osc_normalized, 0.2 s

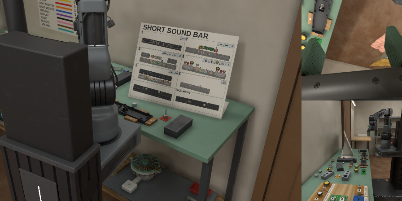R 312 212 308, -1 0 -100, -92 -40 1, 94. Base. Camera -670 -526 695, 81 37 -46, 43 -90 4

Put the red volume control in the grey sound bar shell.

[0.075, -0.233, -0.037, -0.001, 0.000, -0.019, -0.18, 0.000, 0.000, 0.000]
